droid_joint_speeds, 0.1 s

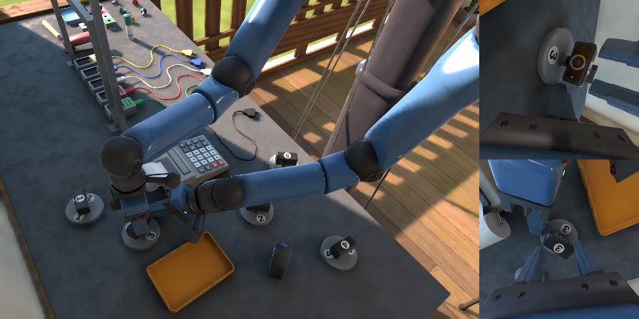R joints -11 41 56 0 -97 29, 653 -99 948, 1 0 -100, 30 95 0, 54. L joints -28 16 70 27 -32 -124, 607 -127 896, 60 -59 -53, 37 -38 85, 0. Torso joints 751. Base. Camera 782 315 1678, -46 -43 -78, -76 64 9

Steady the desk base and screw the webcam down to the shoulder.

[-0.02, 0.03, -0.05, -0.02, 0.00, -2.24, 0.43, 0.00, 0.00, 0.00, 0.01, 0.00, -0.01, 0.99, 0.000, 0.000, 0.000, 0.00]
